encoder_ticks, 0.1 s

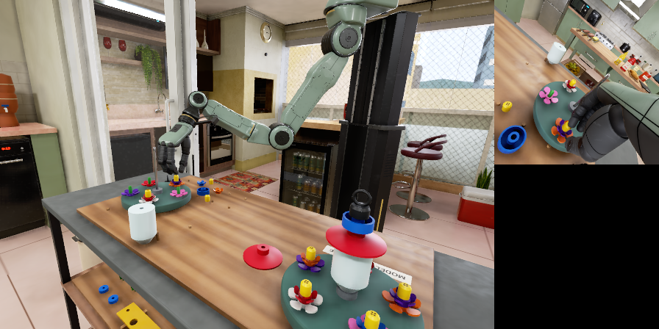R joints 15 25 92 30 -91 -46, 677 -35 95, 3 2 -100, 78 63 4, 17, tips 19 37 149, 30 70 147, 8 75 150, -13 49 80. Torso joints 716. Base. Camera 725 825 345, -33 -91 -26, -94 33 3
2213,2332,3094,2392,1013,1527,17,19,37,149,30,70,147,8,75,150,-13,49,80,716,0,0,2048

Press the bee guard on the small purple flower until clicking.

2209,2334,3101,2376,994,1533,21,19,37,149,31,79,151,8,76,150,-13,49,79,714,0,0,2048
